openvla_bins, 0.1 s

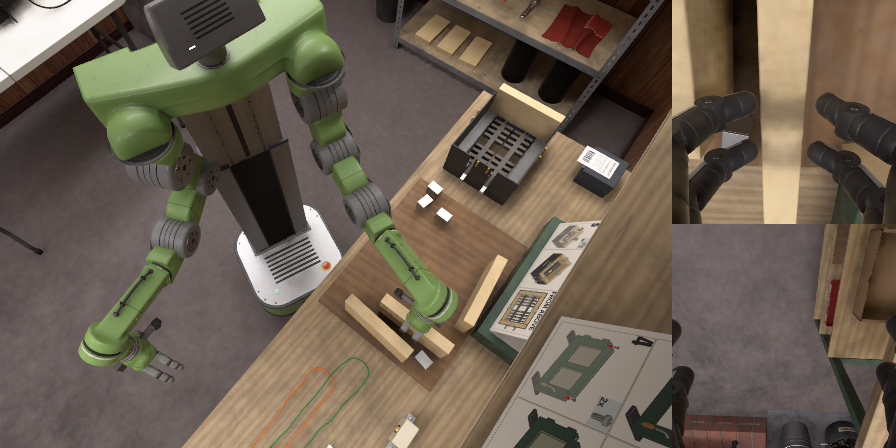R -482 351 1116, 3 40 92, 82 51 -25, 126, tips 18 -74 147, 18 74 147, -18 74 147, -18 -74 147. L 225 267 1150, 3 40 92, 63 -72 29, 36, tips 18 27 146, 18 -25 146, -18 -25 145, -18 25 146. Base. Camera 1305, -3 -40 -92

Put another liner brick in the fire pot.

128 128 128 128 128 128 255 128 128 128 128 128 128 128 128 128 128 128 128 128 130 134 128 128 128 89 128 128 128 128 128 128 128 128 128 128 128 128 128 128 128
